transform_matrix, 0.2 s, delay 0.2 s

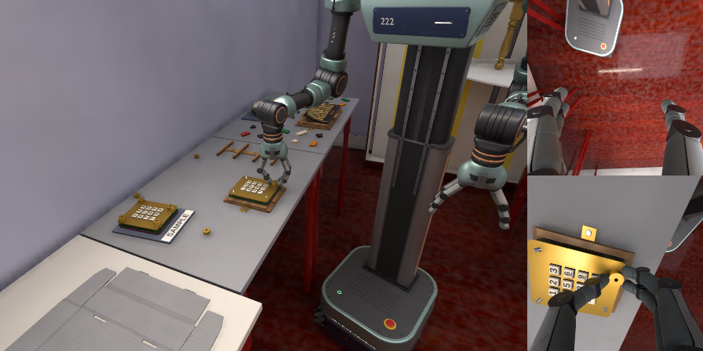R 367 -281 55, 1 1 -100, -59 81 0, 17, tips 0 -17 145, 12 17 146, -12 18 146. L 263 249 115, 0 0 -100, -21 98 0, 126, tips 0 75 145, 12 -74 147, -12 -74 147. Base. Camera 1011 319 621, -60 -60 -53, -68 73 -6
right matrix: -0.806 -0.592 0.010 0.367 -0.591 0.806 0.006 -0.281 -0.012 -0.001 -1.000 0.055; gripper: 0.017; thumb: 0.000 -0.017 0.145; index: 0.012 0.017 0.146; middle: -0.012 0.018 0.146
left matrix: -0.977 -0.212 -0.001 0.263 -0.212 0.977 0.003 0.249 0.000 0.003 -1.000 0.115; gripper: 0.126; thumb: 0.000 0.075 0.145; index: 0.012 -0.074 0.147; middle: -0.012 -0.074 0.147
base: 0.000 0.000 0.000

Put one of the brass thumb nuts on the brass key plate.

right matrix: -0.174 -0.985 0.010 0.367 -0.985 0.174 0.005 -0.279 -0.007 -0.008 -1.000 0.055; gripper: 0.014; thumb: 0.000 -0.015 0.144
left matrix: -0.977 -0.212 -0.001 0.263 -0.212 0.977 0.002 0.250 0.001 0.002 -1.000 0.115
